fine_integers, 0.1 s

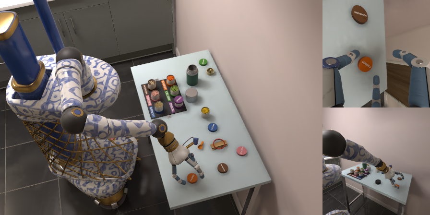R 604 -322 789, 59 -38 -71, -17 -92 36, 87, tips 0 -51 146, 45 25 146, -44 26 146. Camera 634 -973 2139, -12 58 -80, 99 13 -6
60359,-32202,78888,25831,-542,9108,8652,0,-5142,14601,4453,2532,14593,-4420,2573,14638

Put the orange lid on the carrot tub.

60508,-32169,77863,25835,-536,9109,7341,0,-4242,14601,3703,2082,14593,-3670,2123,14638
